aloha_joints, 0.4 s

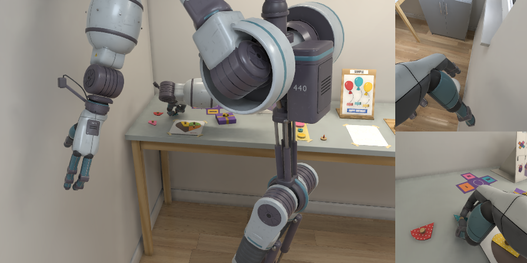R joints 44 31 -48 85 4 -105 141, 743 -338 15, 43 -10 -90, -22 -97 0, 0, tips 25 45 133, 27 72 135, 9 56 79. L joints 146 -7 142 143 147 8 170, 365 513 272, 58 18 -80, 75 -51 42, 119, tips 21 14 152, 30 -130 154, 6 -130 154. Torso joints 569. Base. Camera -440 938 788, 56 -69 -45, -79 -62 -2
[2.546, -0.127, 2.484, 2.487, 2.573, 0.133, 2.961, 1.00, 0.021, 0.014, 0.152, 0.030, -0.130, 0.154, 0.006, -0.130, 0.154, 0.774, 0.543, -0.831, 1.479, 0.062, -1.824, 2.457, 0.00, 0.025, 0.045, 0.133, 0.027, 0.072, 0.135, 0.009, 0.056, 0.079, 0.569, 0.000, 0.000, 0.000]

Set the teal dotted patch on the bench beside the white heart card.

[2.542, -0.126, 2.484, 2.486, 2.573, 0.132, 2.961, 1.00, 0.021, 0.013, 0.152, 0.030, -0.130, 0.154, 0.006, -0.130, 0.154, 0.770, 0.534, -0.832, 1.463, 0.057, -1.824, 2.467, 0.00, 0.025, 0.047, 0.132, 0.027, 0.070, 0.134, 0.009, 0.054, 0.082, 0.569, 0.000, 0.000, 0.000]
